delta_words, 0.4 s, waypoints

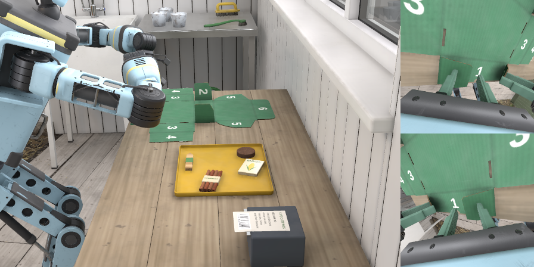R -229 618 1693, -1 91 42, 3 42 -91, 45. L -227 622 1826, 0 91 -41, 2 -41 -91, 45. Base. Camera 669, -1 40 92, 100 3 0

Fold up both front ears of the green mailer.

R right 1 down 18 away 4 tipaway 0 close 1 L down 18 near 3 tipaway 0 close 1 B500500500
